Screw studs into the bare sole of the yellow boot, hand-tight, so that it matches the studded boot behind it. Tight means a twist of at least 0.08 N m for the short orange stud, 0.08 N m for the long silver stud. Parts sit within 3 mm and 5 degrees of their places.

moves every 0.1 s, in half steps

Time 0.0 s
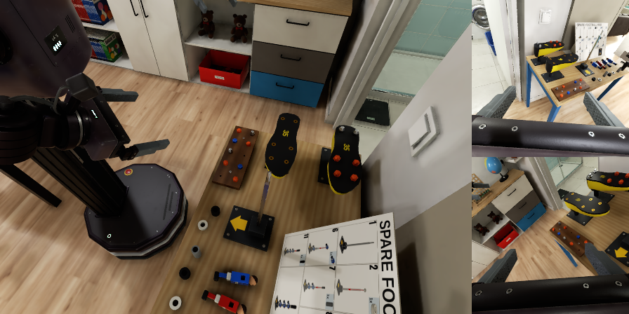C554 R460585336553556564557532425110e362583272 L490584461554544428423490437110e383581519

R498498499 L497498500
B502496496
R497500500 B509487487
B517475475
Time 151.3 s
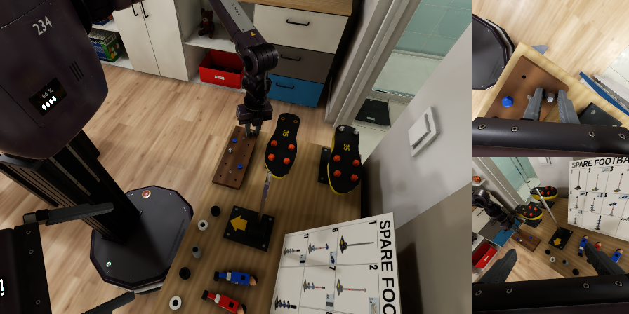C554 R463585274567556548536532412110e352584238 L517663395500600500598500522025e479556447

L497498500
hold
L499498502
L499498502498500499494
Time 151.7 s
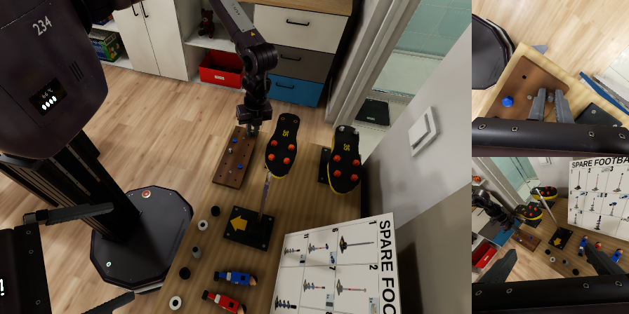C554 R463585274567556548536532412110e352584238 L517663395500600500598500522015e479556447

hold
hold
L497490500500492493500
L497478500498484486500
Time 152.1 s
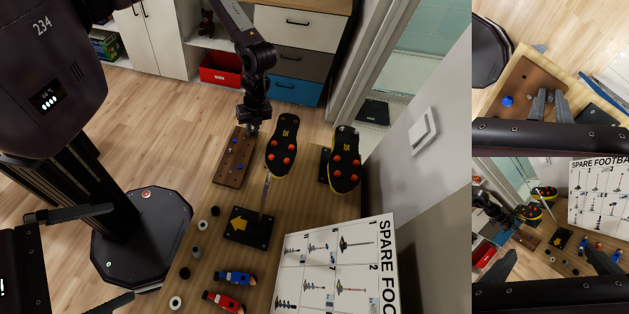C554 R463585274567556548536533412110e352584238 L517662395502600500597498525014e478556449

L499462502497476481500
L499446502494470477500
L498428499493468475500e469478537
L498416499492468477500e468472532
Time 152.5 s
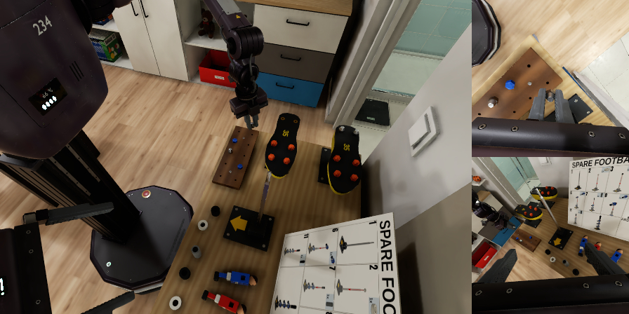C554 R463585274567556548536532412110e352584238 L517650395520598498588483545014e471553457

L503410500491468482500e472480527
L508408499491468489500e483480515
L522412493489468495500
L539422483490468500500
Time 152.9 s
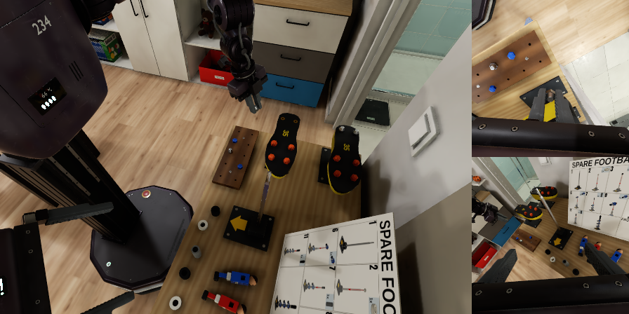C554 R462585274567556548536532412110e352583238 L519630395530595497572479567014e466548461

L559444475490468508500
L573466468491470513500
L580486466495470518500e562468421
L579498467497468522500e564452398
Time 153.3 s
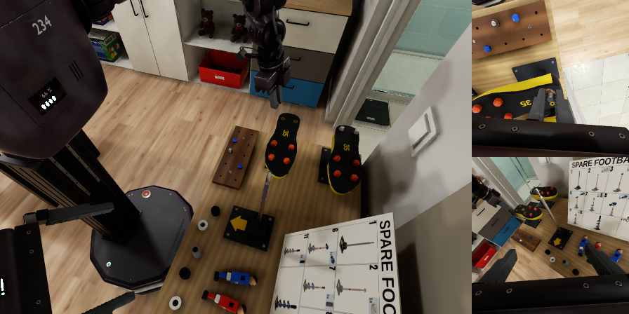C554 R463585274567556548536532412110e352583238 L535622388521598497555491583014e477542448

L568502472497466522500e553458396
L553504481498468523500e543484403
L532508488501474520500e532494415
L515512496501480516500e521498434
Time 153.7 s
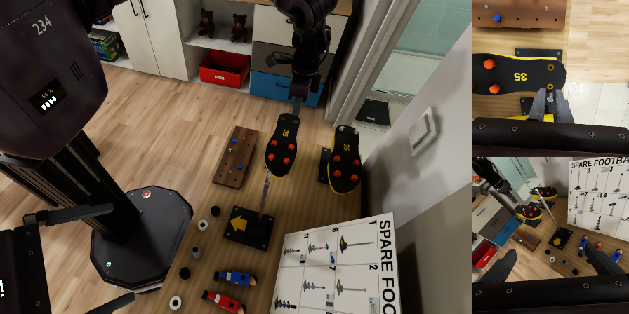C554 R463585274567556548536532412110e352584238 L547624383504600499535499594014e487537427

Le511500464
L498502503
L498500503500500500500
hold
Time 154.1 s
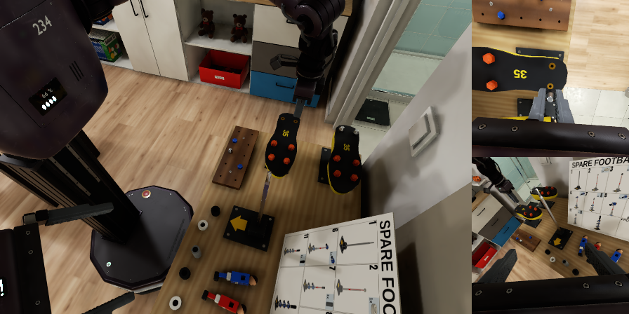C554 R462585274567556548536532412110e352584238 L548624383500600500530500595014e488536423

hold
L497508500
L497516500
L499520502
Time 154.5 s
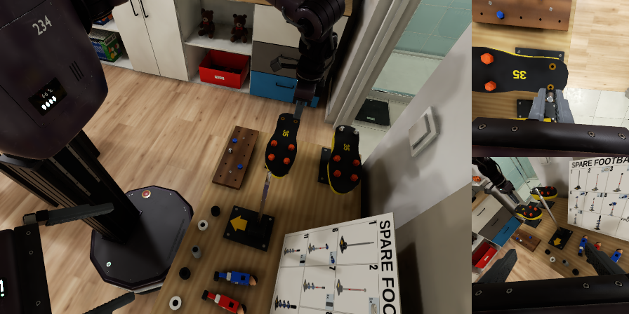C554 R463585274567556548536533412110e352584238 L548626382500600500530500595014e489537423

L499522502
L497520500
L499514502
L498508503
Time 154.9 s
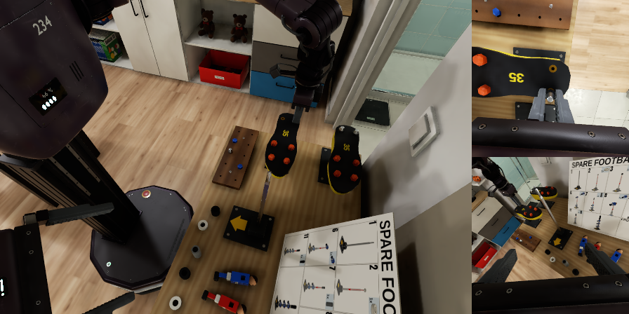C554 R463585274567556548536533412110e352584238 L548631382500600500530500595014e489540423

L498506503500508500500
L497504500500546500500
L499502502500588500500e500484486
L499502502500608500500
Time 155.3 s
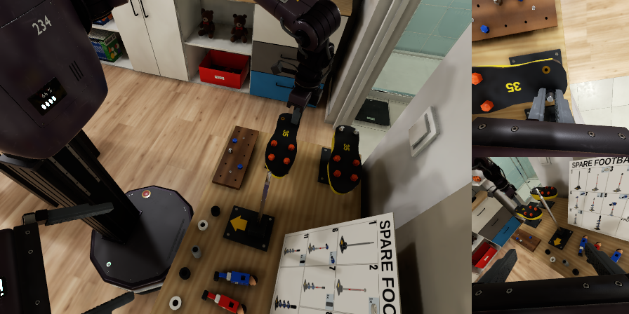C554 R462585274567556548536532412110e352584238 L548632382500600500562500579014e489538422

L499502502501612498500
L499502502501610498500e501498496
L499502502500610500500
L499502502500612500500e501506498
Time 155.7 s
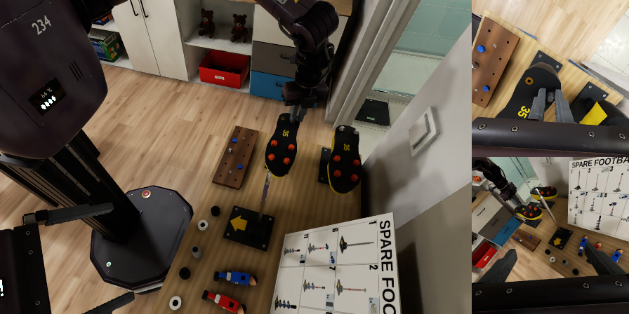C554 R463585274567556548536532412110e352583238 L548632382500600500600500505014e489536421

L499502502501612498500e503512500
L499502502500610500500
L499502502500610500500e501500496
L499502502500610500500e501506498
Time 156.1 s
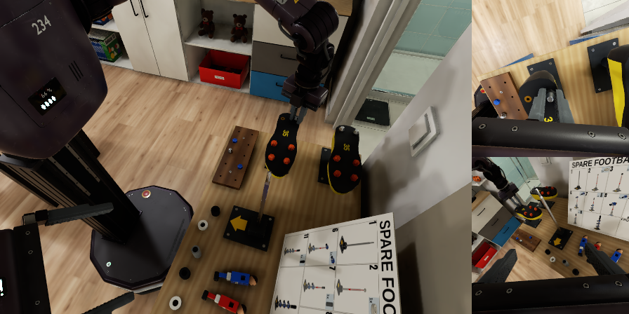C554 R462585274567556548536532412110e352583238 L548632382500600500569500428014e489536421

L499502502500610500500
L499500502500610500500e501500496
L499500502500612500500e501506498
L499500502498612499500
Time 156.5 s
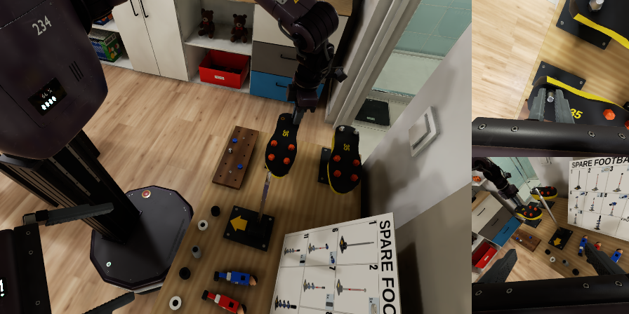C554 R463585274567556548536533412110e352584238 L548632382500600500491500400014e489536421

L499500502500610500500e502506497
L499500502500610500500
L500498500500610500500e501500496
L500498500500610500500e502508497
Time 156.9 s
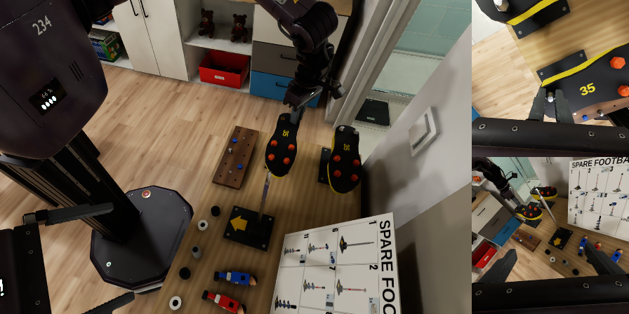C554 R463585274567556548536532412110e352584238 L548632383500600501419500441014e489536421

L500496500500612500500e501506498
L500496500498612499500
L500494500500610500500
L499494502500610500500
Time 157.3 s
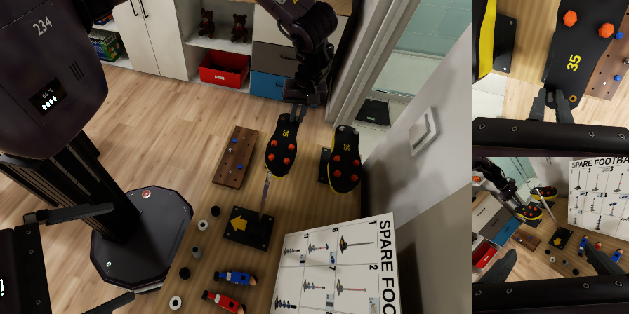C554 R463585274567556548536532412110e352584238 L548632383500600500403500522014e489534420

L499492502500604500500
L499492502500564500500
hold
hold
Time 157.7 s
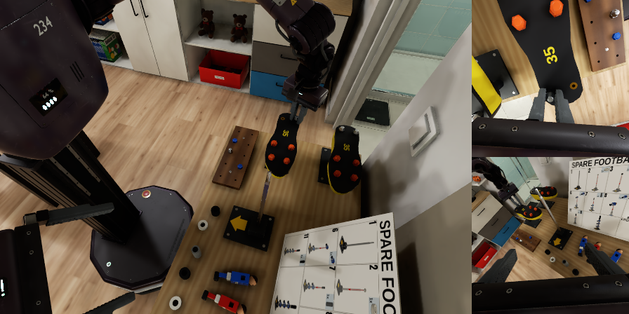C554 R463585274567556548536533412110e352584238 L548632383500600500425500566014e488531419

L497492500498500499500
hold
L497492500500500500500
hold
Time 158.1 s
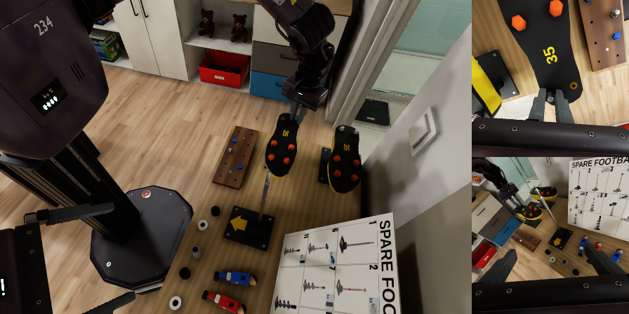C554 R463585274567556548536532412110e352584238 L548632383500600500425500566014e488531419

hold
L499492502500500500510
hold
hold
hold
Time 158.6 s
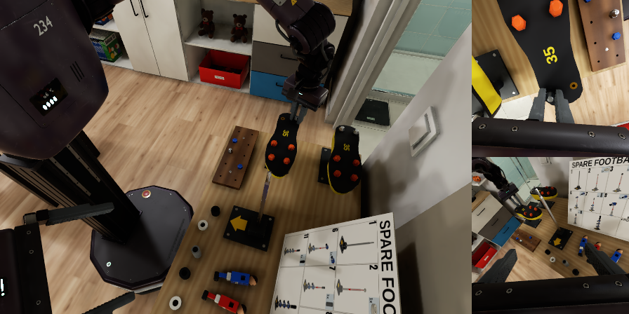C554 R463585274567556548536532412110e352584238 L548632383500600500425500566014e488531419

hold
hold
L496504502500492500500
L496508502500452500500
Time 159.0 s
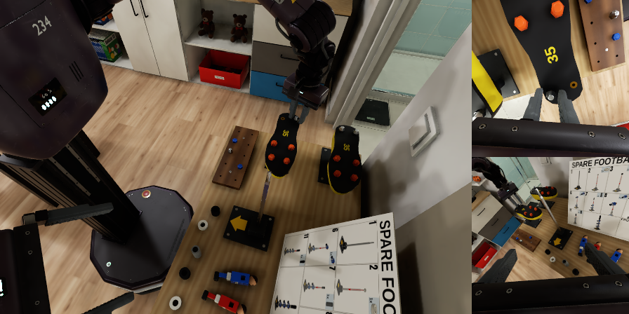C554 R462585274567556548536533412110e352584238 L548631382500600500424500564024e488531419

L496508502500410500500
L498504503500390500500
L499500502500388500500
L497500500500388500500
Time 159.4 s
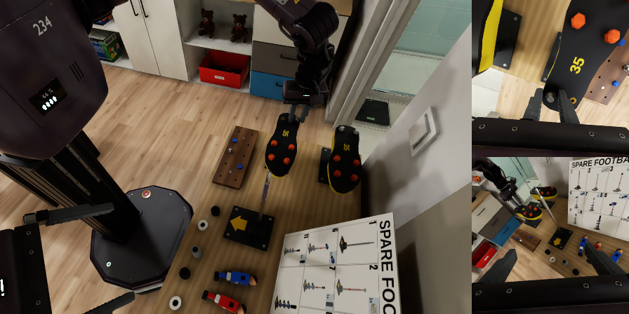C554 R463585274567556548536533412110e352584238 L548632382500600500400500493024e489537421

L496500502500386500500
L496500502498388499500
L499498502498388499500
L498498503500386500500e503512495
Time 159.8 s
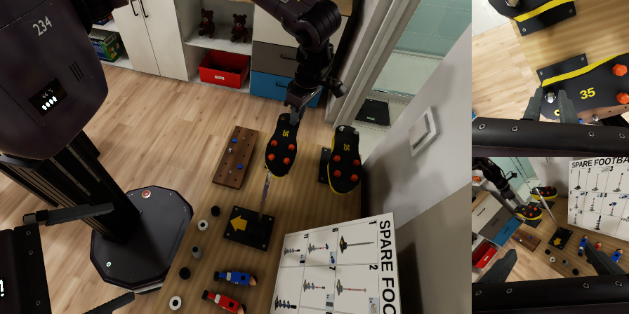C554 R463585274567556548536532412110e352584238 L548632382500600500441500419024e489542423

L499500502500386500500e502502494
L498498499500388500500e502502494
L497498500500388500500e502496490
L497498500500388500500
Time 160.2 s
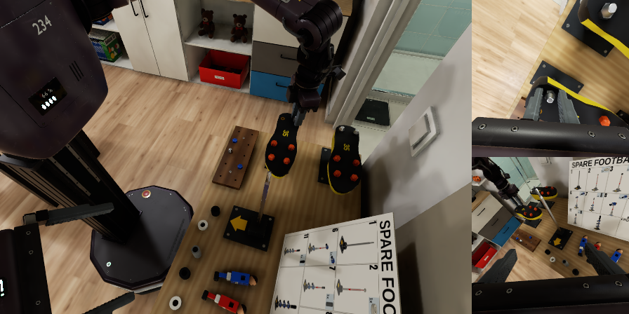C554 R463585274567556548536532412110e352584238 L548632382500600500525500403024e489542423

L496498502500388500500e502502494
L498500503500386500500
L499498502500388500500e501500496
L496500502500386500500e501498496
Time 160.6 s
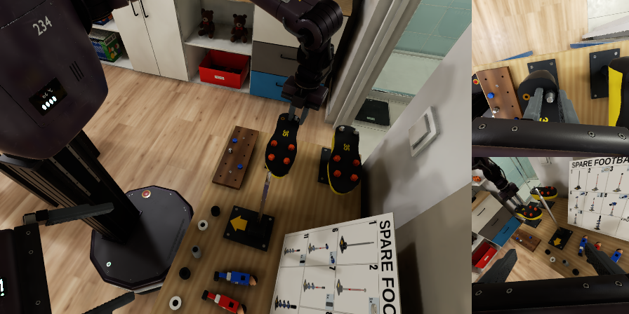C554 R463585274567556548536533412110e352584238 L548632383500600500590500456024e489542423

L497498500500386500500e501500496
L497500500500388500500e501502496
L499498502500388500500e502502494
L499498502500388500500e501500496
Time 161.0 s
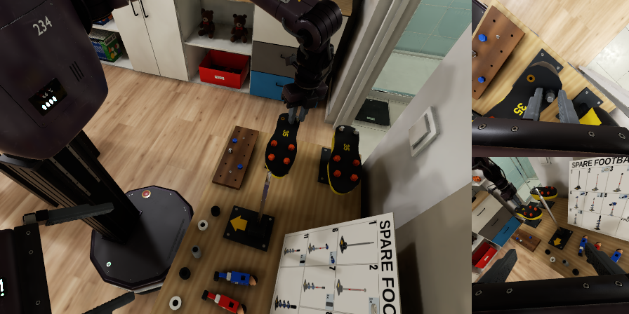C554 R463585274567556548536532412110e352584238 L548632382500600500591500541024e489542423

L499498502498386499500e502500494
L497498500500386500500e501500496
L496498502500394500485e502502494
L498500503500436500500
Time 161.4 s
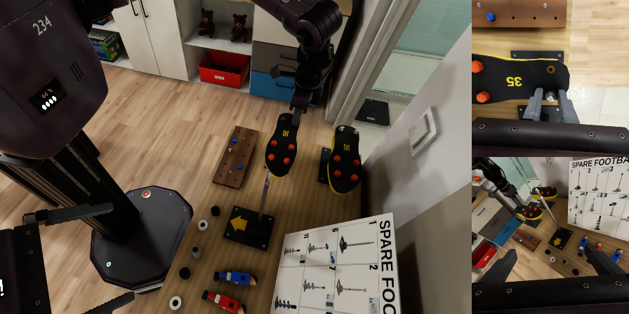C554 R463585274567556548536532412110e352584238 L548632382500600500529500596024e489542423

hold
hold
L499498502500500500500
hold
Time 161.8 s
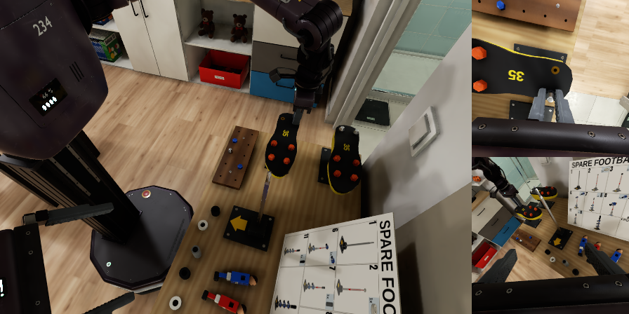C554 R463585274567556548536533412110e352584238 L548632382500600500520500598015e489542423

L499498502498508499494
L499498502498548499500
L499498502500590500500e500482490
L499498502500608500500
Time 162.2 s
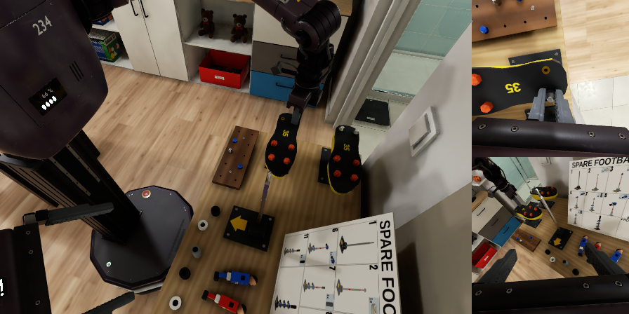C554 R463585274567556548536532412110e352584238 L548632382500600500563500578014e489541423

L499498502500612500500
L499498502500612500500
L499498502501614498500
L499498502501614498500e501496491
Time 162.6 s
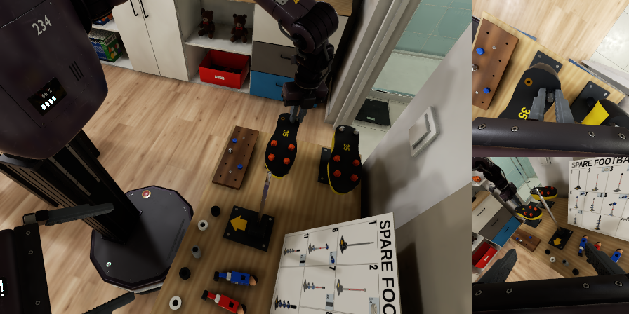C554 R463585274567556548536533412110e352583238 L548632382500600500600500502014e489536421

L499498502500612500500
L499498502500612500500e501502496
L499498502500612500500e501506498
L499498502500612500500e501506498
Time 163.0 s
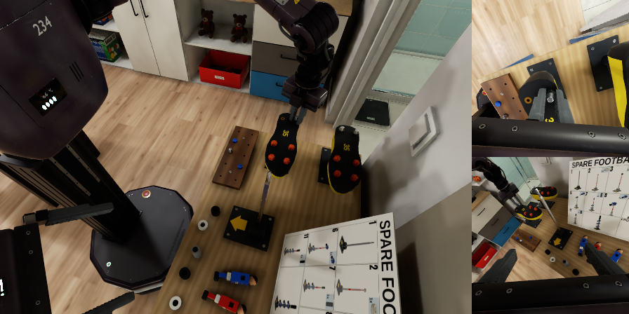C554 R463585274567556548536532412110e352584238 L548632382500600500566500425014e489537421

L499498502498612499500
L499498502498612499500e501502498
L499498502501614498500
L499498502500614500500e502502494
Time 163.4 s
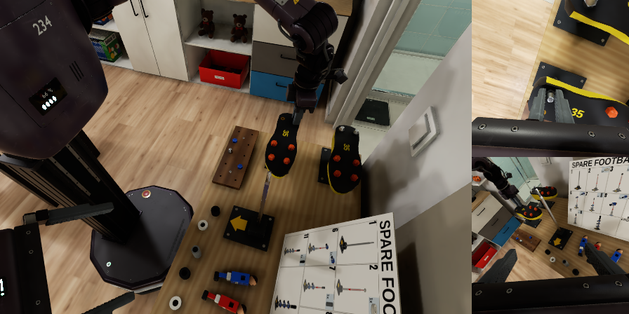C554 R463585274567556548536532412110e352584238 L548632382500600500485500401014e489536421

L499498502500612500500e501506498
L499498502498612499500e501504498
L500498500498612499500e502500494
L500498500500612500500e503504492
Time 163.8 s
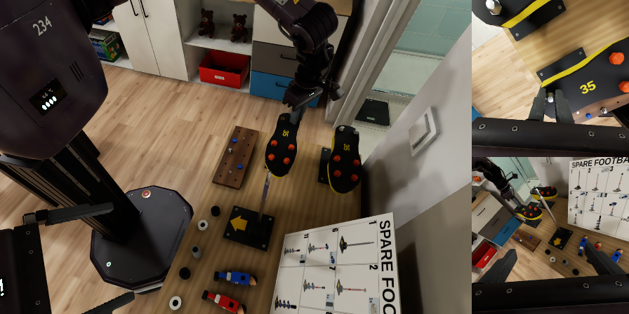C554 R463585274567556548536532412110e352584238 L548632383500600500415500447014e489536421

L500498500500614500500e502508497
L500498500498614499500
L499498502500612500500e501500496
L499498502500612500500
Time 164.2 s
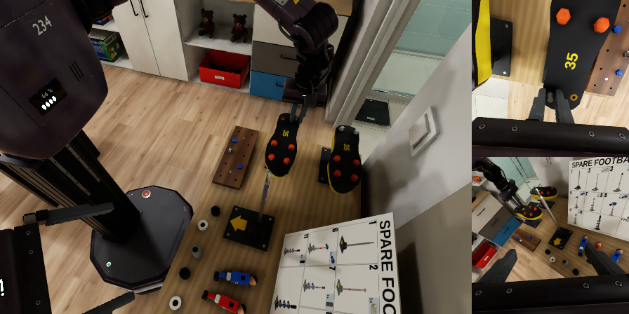C554 R463585274567556548536533412110e352584238 L548632383500600500405500531014e489536421

L499498502500606500510
L499498502500564500500
L499498502500520500500
hold
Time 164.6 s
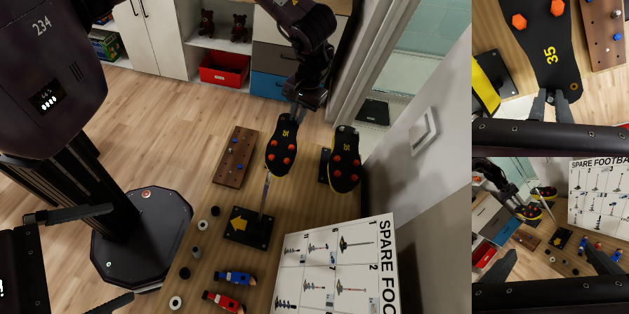C554 R463585274567556548536533412110e352584238 L548632383500600500424500565017e489534420

hold
L497500500500500500500
hold
hold
hold
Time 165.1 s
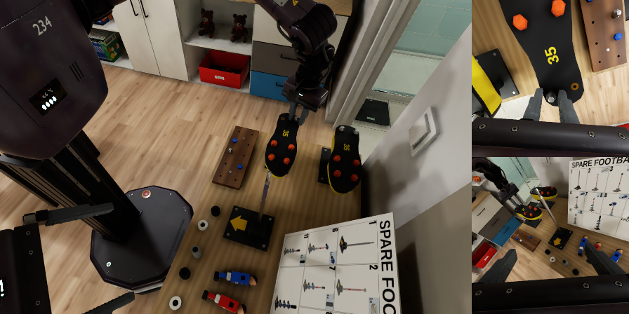C554 R463585274567556548536532412110e352584238 L548632382500600500424500566024e489534419

hold
L496498502500452500500
L496498502498402499500
L498498503498388499500
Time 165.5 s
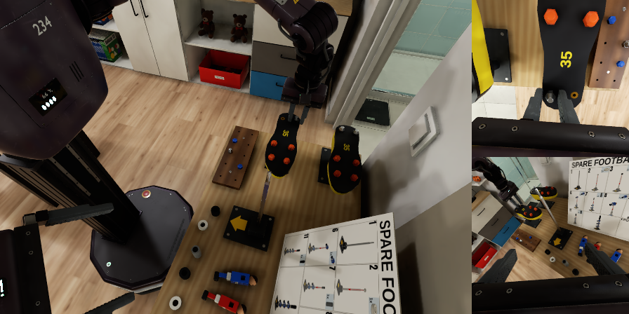C554 R463585274567556548536533412110e352584238 L548632382500600500403501523024e489536421

L499498504500388500500
L499500502500386500500
L497500500500388500500
L499498502500388500500e502516501
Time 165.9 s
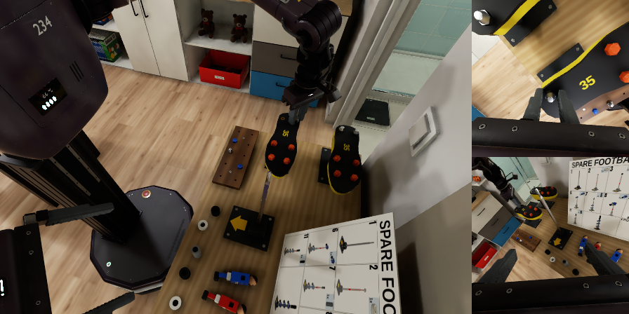C554 R463585274567556548536533412110e352584238 L548632382500600500419500441024e489542423

L499498502500388500500e501508498
L497500500500386500500e501500496
L497498500500388500500e501500496
L497498500500388500500e501500496
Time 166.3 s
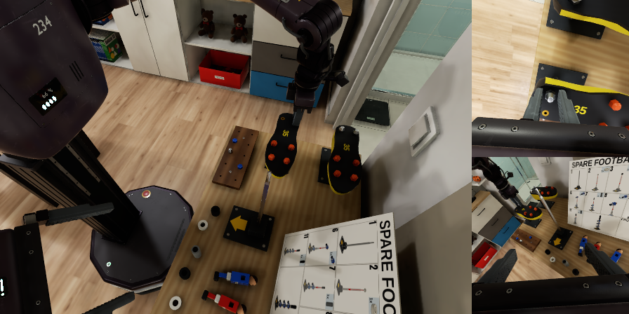C554 R463585274567556548536533412110e352584238 L548632383500600500493500400024e489542423

L499500502500386500500e501500496
L499498502500386500500e501500496
L497498500500386500500e502502494
L497498500500388500500e502502494
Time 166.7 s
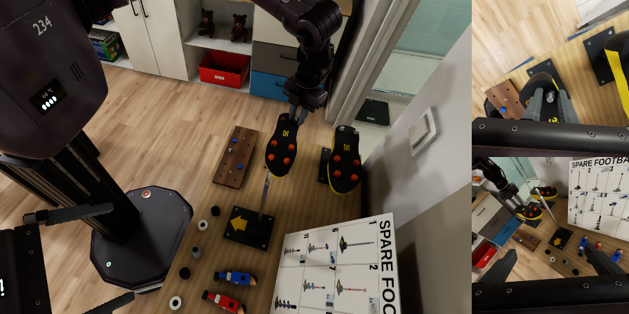C554 R463585274567556548536533412110e352584238 L548632382500600500573500431024e489542423

L498500503500388500500e502502494
L498500503500388500500e502502494
L497498500500388500500e502502494
L497498500500388500500e502502494
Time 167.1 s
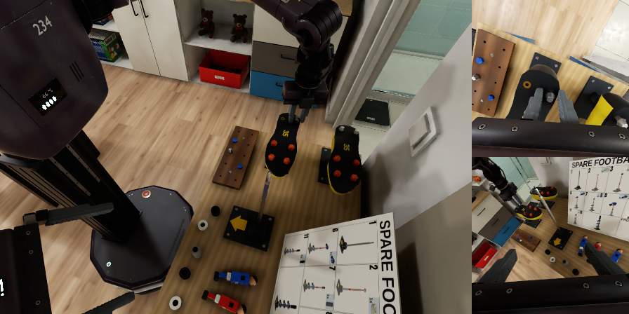C554 R463585274567556548536532412110e352584238 L548632382500600500599500511024e489542423

L496500502500386500500e502502494
L498500503500386500500e502500494
L499498502500388500500
L499498502500388500500e502504494
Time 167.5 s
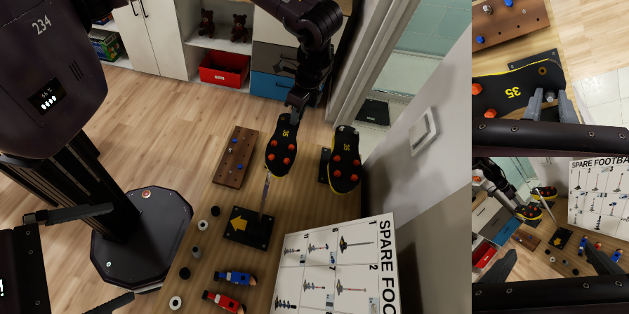C554 R463585274567556548536532412110e351583238 L548632382500600500556500583024e489543423

L499500502498394499485
L497498500498436499500e500502500
L496498502500478500500
hold
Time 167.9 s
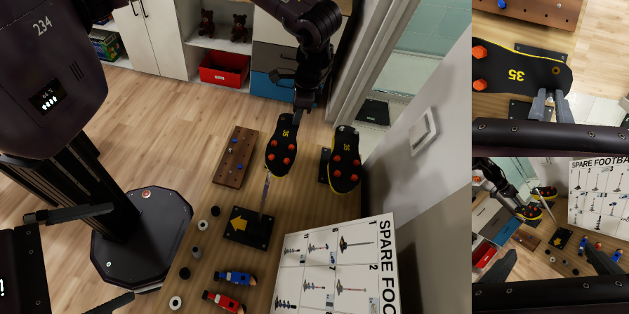C554 R463585274567556548536533412110e352584238 L548632382500600500518500598015e489543423

hold
hold
L499498502500508500494
L499498502500548500500
L499498502500590500500
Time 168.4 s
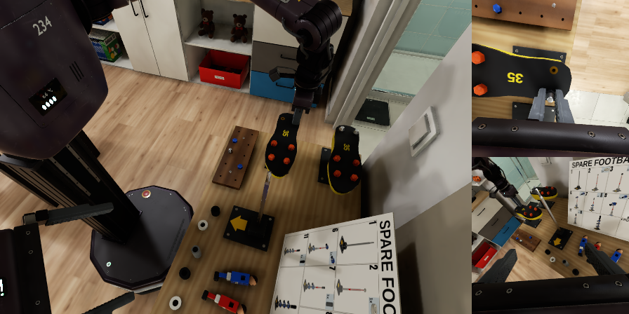C554 R463585274567556548536532412110e352584238 L548632382500600500534500594014e489542423

L499498502500610500500
L499498502500612500500e499478487
L499498502500612500500
L499498502500612500500
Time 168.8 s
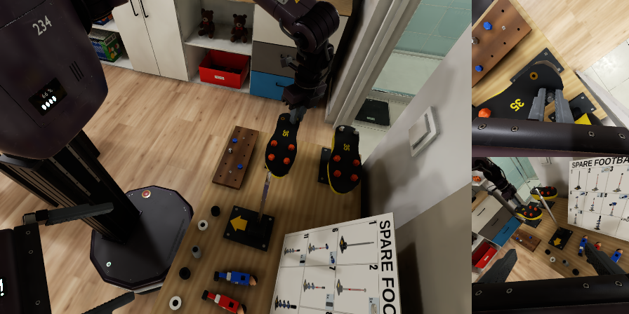C554 R463585274567556548536532412110e352584238 L548632382500600500593500536014e489538422

L499498502500612500500e500490490
L499498502500612500500e501500496
L499498502500612500500e501506498
L499498502498610499500
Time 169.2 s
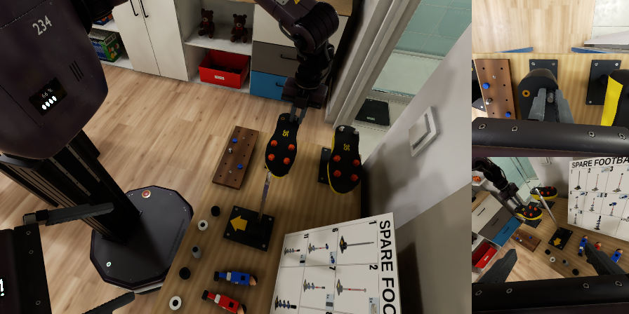C554 R463585274567556548536532412110e352583238 L548632382500600500588500452014e489537421

L499498502498612499500e500498497
L499498502501612498500e502506497
L499498502501612498500
L499498502498612499500e502500494
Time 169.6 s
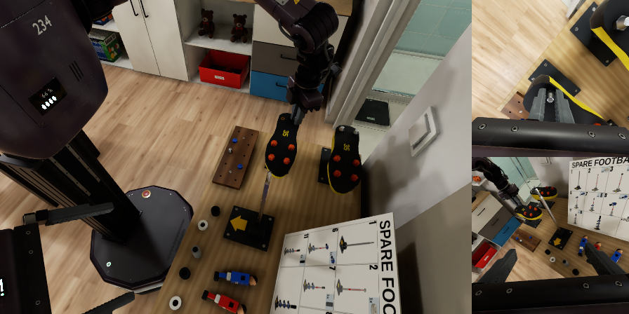C554 R463585274567556548536532412110e352583238 L548632382500600500521500402014e489536420

L499498502498612499500e502510501
L499498502500612500500
L499498502500612500500e502502494
L499498502498612499500e502508501
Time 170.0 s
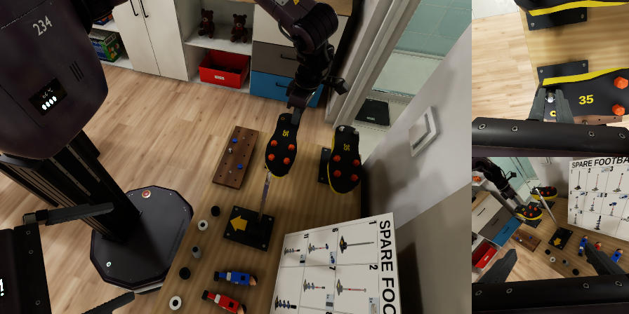C554 R463585274567556548536532412110e352584238 L548632382500600500439500420014e489536421

L499498502498612499500e501504498
L499498502500612500500e501500496
L499498502500612500500e501506498
L499498502498612499500
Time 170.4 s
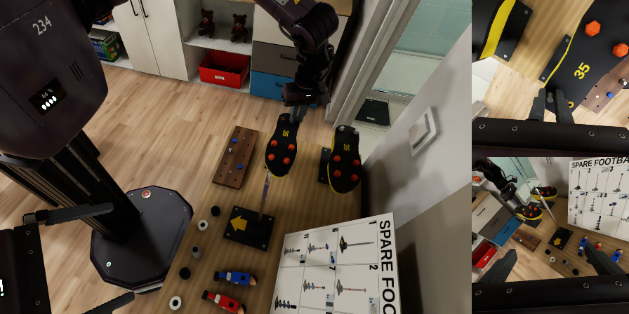C554 R463585274567556548536532412110e352584238 L548632382500600500400500494014e489537421

L499498502500612500500
L499498502500604500510
L499498502500564500500
L499498502501522498500
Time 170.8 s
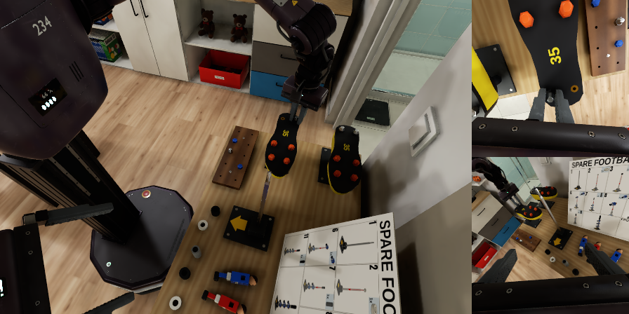C554 R463585274567556548536533412110e352584238 L548632382500600500420500560014e489534419

hold
hold
hold
hold
hold
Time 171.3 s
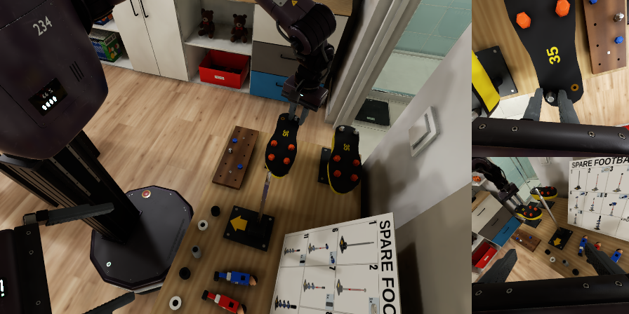C554 R463585274567556548536533412110e352584238 L548632382500600500421500562024e488533419

L496498502497452500500
L497498500497402500500
L498500503500388500500
L498500503502388501500
